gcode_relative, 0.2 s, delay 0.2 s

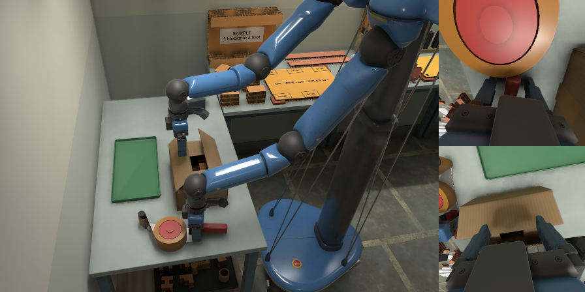R 623 69 196, 0 0 -100, 12 -99 0, 94. L 575 315 16, 0 0 -100, -11 -99 0, 56. Base. Camera 595 1050 1048, -9 -75 -66, -100 9 3

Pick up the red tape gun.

T1 G91 G1 X0.0 Y0.0 Z0.0 A0.0 B0.0 C0.0 S94.0
T2 G91 G1 X-0.7 Y-0.1 Z-0.1 A0.0 B0.0 C0.0 S2.2
